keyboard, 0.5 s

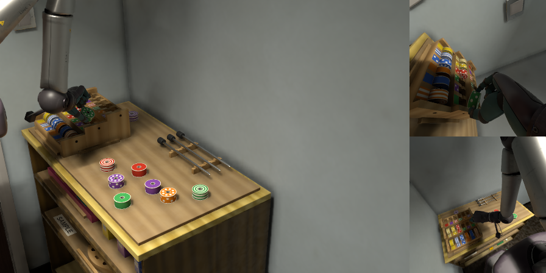R -388 645 1399, 36 80 48, -31 -38 87, 26, tips 15 18 124, 15 74 126, 7 45 66, -10 42 59, -21 41 53. Base. Camera 784, 0 46 89, 100 0 0

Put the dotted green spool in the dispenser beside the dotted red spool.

> a12 r18 w57 i2 e13 j15 x15
